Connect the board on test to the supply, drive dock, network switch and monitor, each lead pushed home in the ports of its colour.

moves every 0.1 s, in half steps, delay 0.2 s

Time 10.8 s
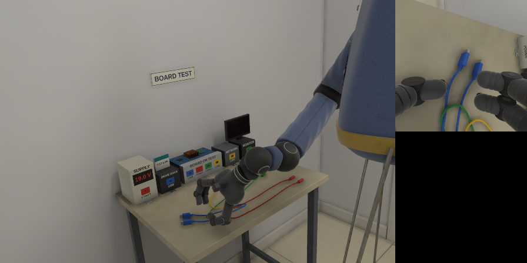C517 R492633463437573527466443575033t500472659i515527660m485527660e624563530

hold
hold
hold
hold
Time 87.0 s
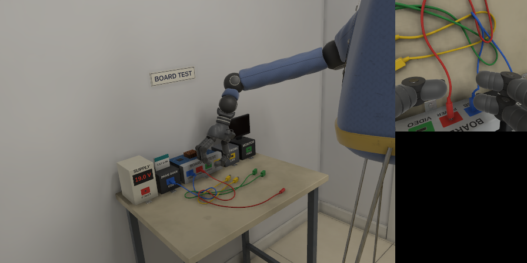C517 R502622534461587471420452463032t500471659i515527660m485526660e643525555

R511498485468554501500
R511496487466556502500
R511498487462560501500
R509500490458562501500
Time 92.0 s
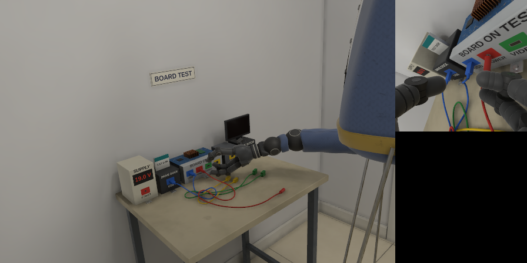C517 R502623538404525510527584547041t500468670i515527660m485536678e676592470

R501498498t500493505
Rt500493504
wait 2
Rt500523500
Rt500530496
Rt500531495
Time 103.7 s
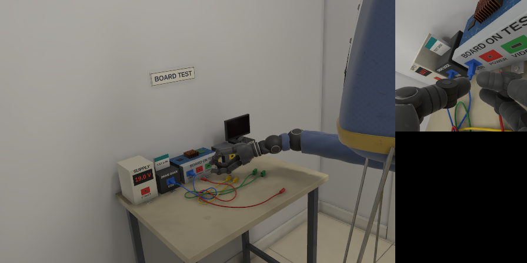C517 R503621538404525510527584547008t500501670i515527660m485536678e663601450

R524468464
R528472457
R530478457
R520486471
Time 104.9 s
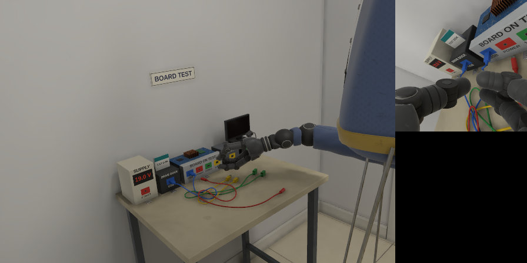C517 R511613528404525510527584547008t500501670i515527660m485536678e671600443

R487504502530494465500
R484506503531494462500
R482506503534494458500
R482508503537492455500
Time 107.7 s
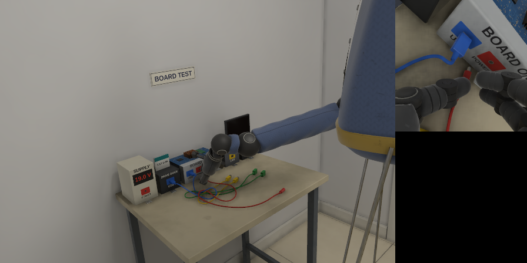C517 R491639539470574560535450579008t500501669i515527660m485536678e637574518

R498510499
R499506497
hold
hold
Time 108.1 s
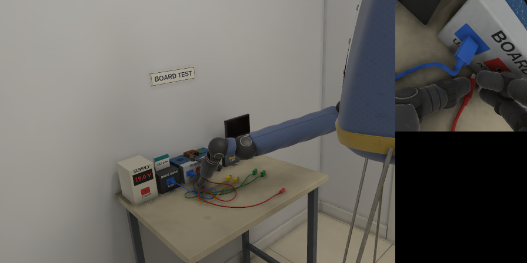C517 R489642541470574560534450580008t500501669i515527660m485536678e636575517

hold
Rm500482500
hold
Rm500484500
Rm500488499
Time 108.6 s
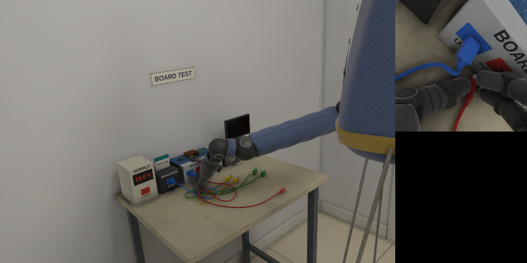C517 R489642541470574560534450580004t500501669i515527660m485528679e636575517

Rm500482497
R501500496t500500501m500480496
Rm500481495
Rt500499501
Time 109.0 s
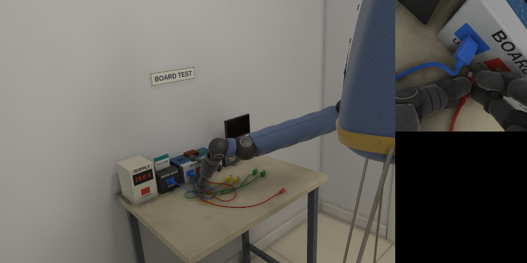C517 R490641541470574560534450579001t500500670i515527660m485521680e636574518

Rt500499501
Rt500498502
hold
Rt500498501
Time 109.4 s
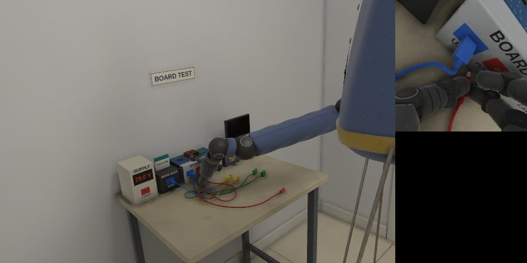C517 R490641541470574560534449579001t500499671i515527660m485520681e636574518

hold
Rt500499500
R500506494t500500499
R511506487t500501499
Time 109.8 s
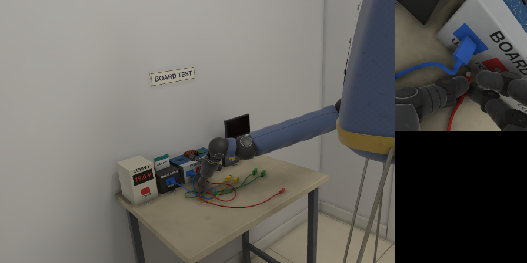C517 R490641541470574560534449579002t500498672i515527660m485519680e636574518

R522506482t500502499
R532506479
R534506477t500503499
R534506477t500504499
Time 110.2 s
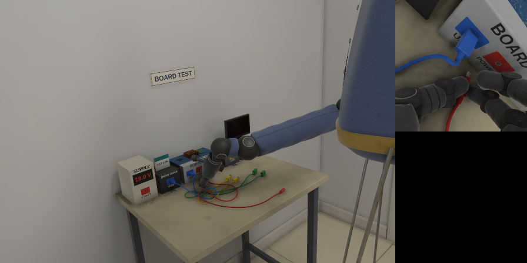C517 R493641539470574560534449579001t500498671i515527660m485518680e639573519

R529506480
R519506485t500504499e517498499
Re510504495
R504506495t500503499
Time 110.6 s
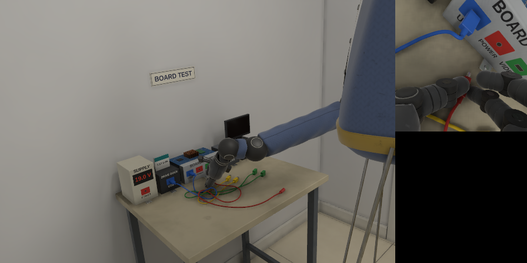C517 R498641536469574560534449579000t500499672i515527660m485518680e642570522

Rt500502498
Rt500501498m500504500
Rm500518500
Rt500500498m500517499
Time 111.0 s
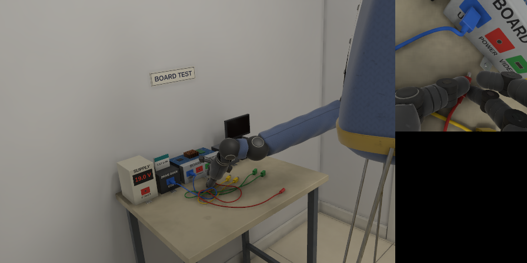C517 R499641535470574560534449579001t500499671i515527660m485519680e643570522

Rt500498500m500518499
Rt500499500m500508500
Rt500501501m500501501
Rm500496501
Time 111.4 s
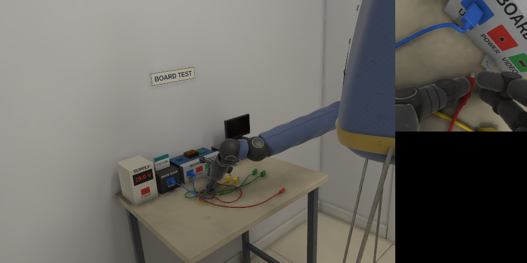C517 R499642535470574560534450580010t500500669i515527660m485538680e643571521

hold
hold
hold
hold
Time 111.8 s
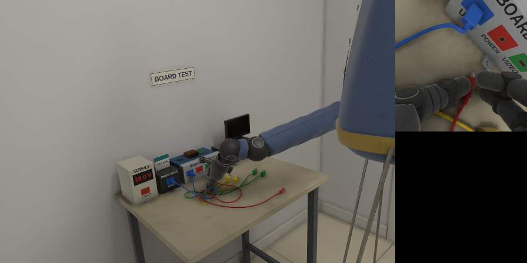C517 R499642535470574559534450580007t500501670i515527660m485535681e643571521

hold
R501488496t500471501i500495500m500503485
R501476496501498498500t500467495m500500480
R501468496501492496500t500468488
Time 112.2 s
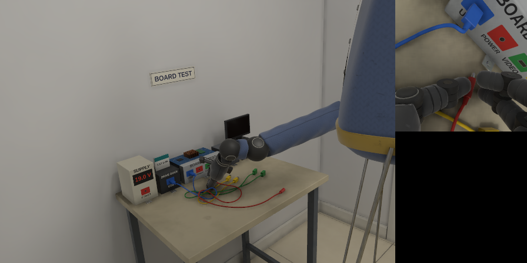C517 R499641535470574560534450580011t500496670i515526660m485534677e643570521

R501468496502486494500t500485490m500495493
R501460496503472490500t500497494m500491498
R502454494505460485500t500502498m500494499
R506456494504452482500t500506500m500494499
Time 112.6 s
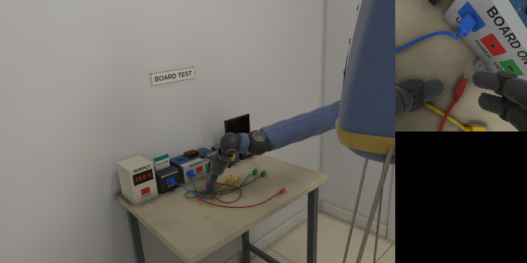C517 R499635535467575557523448582035t500468659i515522660m485529661e648572519

R506462494504450482500t500508500m500495499e542550421
R510470495504450480500e523552419
R507474498506450481500t500501500m500499500e502554415
R506486495504450480500t500504497i500495498m500496498e483556415
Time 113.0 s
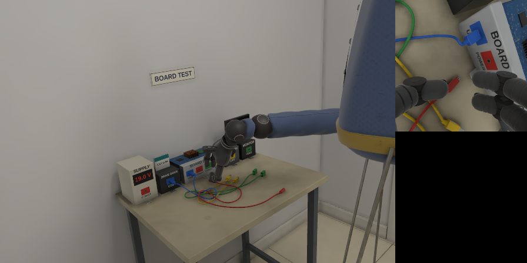C517 R500627534459579546486444582025t500475659i515522660m485523660e656581505

R508488496504450480500t500501500i500499500m500499500e466540441
R507488498505448478500t500505498i500495498m500495498e455518484
R507490498505444478500t500500501i500502501m500501501e456482547
R504492501505442477500t500499501e463448597
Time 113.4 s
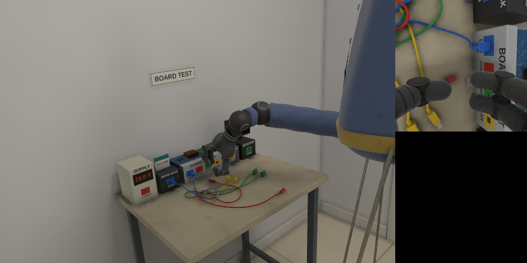C517 R502625533455583533450446568019t500478657i515519659m485520659e652589493

R506494506505436472500e455436610
R506494506504424468500
R504494508504422468500
R500492508505434472500e443422600
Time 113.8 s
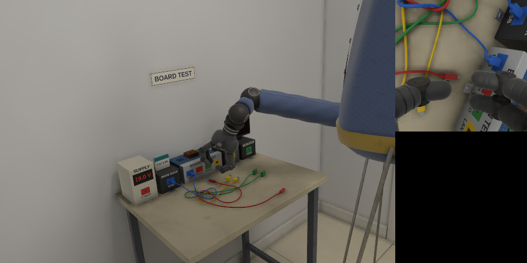C517 R503624533459590517417455532022t500477658i515521660m485521660e644578512

R498492506504444474500e454402611
R499494510503446476500e459390611
R501496511503448478500e455392597
R501498511503450478500e451398583
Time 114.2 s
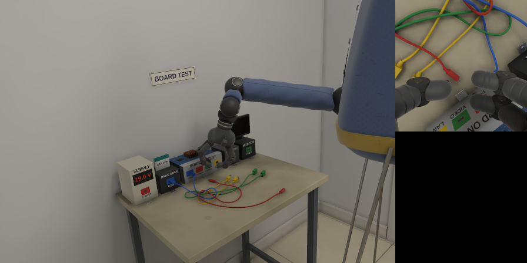C517 R503624534471596505405472490022t500477658i515521660m485522660e634561532

R499502510505448478500e444404572
R497508510505444478500e435410559
R500516508503444478500e431420545
R500522506503448478500e431432533
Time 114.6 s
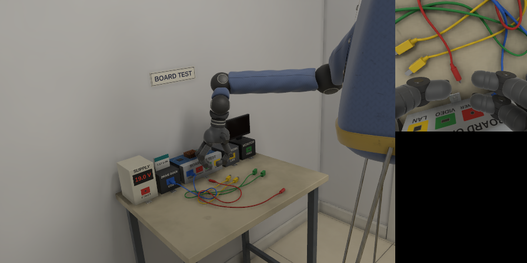C517 R503626536485599500413487453022t500477658i515521660m485522660e623541547

R499530504504456482500e436446522
R499532502504468487500e450460513
R502528501503480490500e463472509
R501514498501490496500e480486504
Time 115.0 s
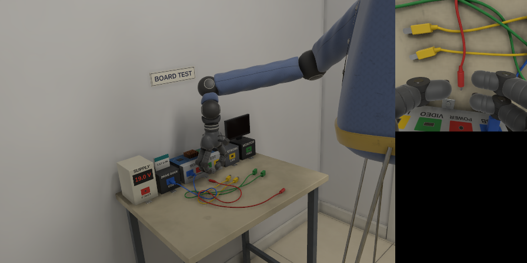C517 R503633538498600500431499428022t500477658i515521660m485522660e610529552

R501502498
hold
hold
hold
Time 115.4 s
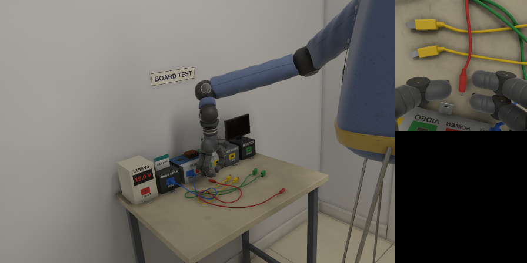C517 R503635538500600500434500424022t500477658i515521660m485522660e608527553

R495518496500502500500e487498500
R491538495e479492500
R493542496500502500500e479488502
R498532499500502500500e484484503
R503522499e491492503
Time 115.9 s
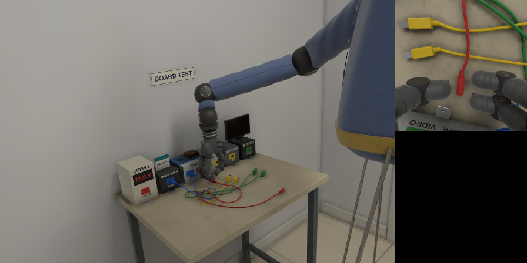C517 R502640537500600500434500425022t500477658i515521660m485522660e604526553

R503514499e496500499
hold
hold
R499498496
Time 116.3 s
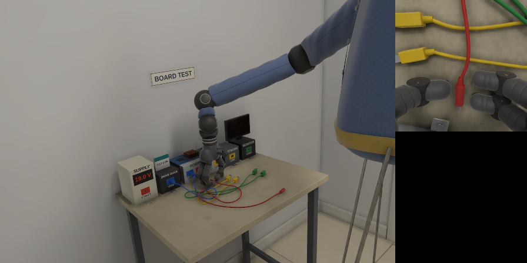C517 R502645538501600500433500426022t500477658i515521660m485522660e603525553

hold
hold
hold
Rt500505500i500495500m500495500
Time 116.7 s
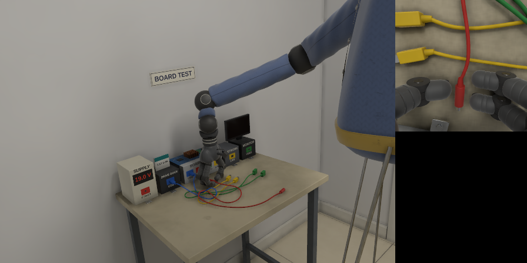C517 R502645538500600500433500426022t500477658i515521660m485522660e603525553

hold
Rt500505500i500495500m500495500
Rt500503500i500495500m500495500
Rt500503500i500495500m500495500
Rt500503500i500495500m500495500
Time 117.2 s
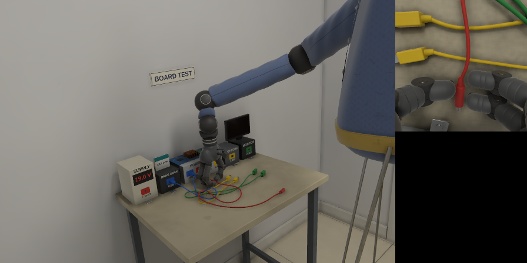C517 R502645538500600500433500426010t500483658i515515660m485516660e603525553

Rt500499500i500495500m500501500
Ri500495500m500501500
Ri500494500
Ri500494500
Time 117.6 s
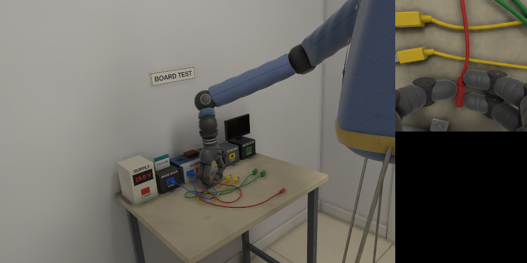C517 R502645538500600500433500426008t500482659i515511661m485514660e603525553

Ri500494500
Rt500503499i500499499m500499500
Rt500506498i500497498m500496499
Rt500508496i500495496m500494497
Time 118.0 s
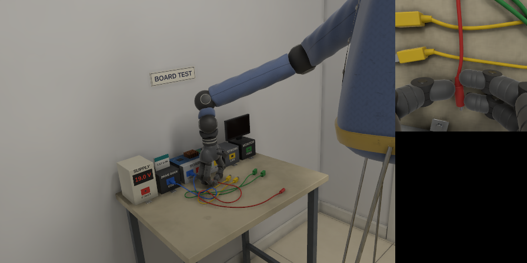C517 R502645537500600500433500426007t500481659i515507661m485515660e603525553

Rt500509496i500494496m500493497
hold
hold
R501490496t500514492i500489493m500489494
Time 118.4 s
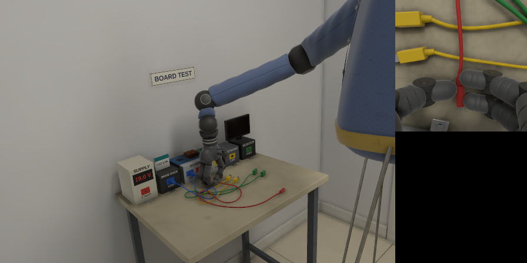C517 R502645538500600500433500426004t500484658i515507660m485514660e603525553

R501480496497502501500t500521486i500482488m500482490
R501472496494504505500t500525482i500478485m500479487
R501470496493506508500
R502464494488510511500m500479487
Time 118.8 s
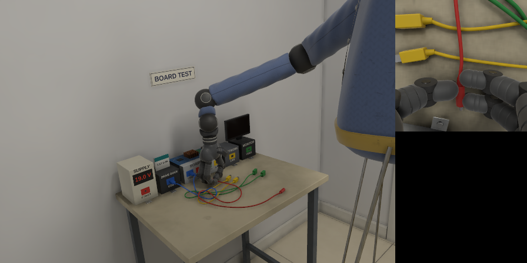C517 R502642537499600498432498427002t500486657i515507660m485512660e605524554

R500458492483514515500t500525482i500478486
R497456497478518518500i500477485
R491460501476518522500
R487472508476518522500t500526481m500479487
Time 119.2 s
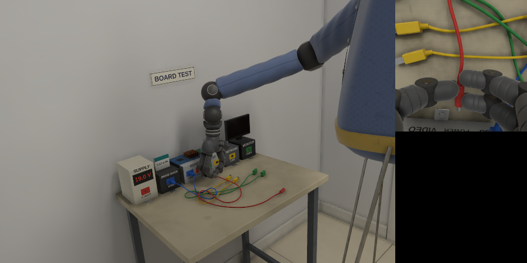C517 R502635536488599488427483434001t500486659i515507661m485511660e616522556

R488490511477518520500
R483504514482514517500
R484512516488510513500
R484514516491506508500
